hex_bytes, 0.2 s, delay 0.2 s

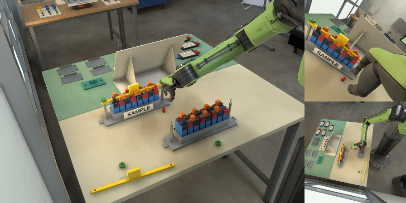R 42 710 978, -2 99 16, -43 -15 89, 16, tips 15 25 124, 15 69 125, 7 43 74, -10 40 66. Base. Camera 879, -3 60 80, 100 4 0

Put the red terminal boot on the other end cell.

7F78DC82C7D97A89B6D48800800800800800800800800800800800800800800800
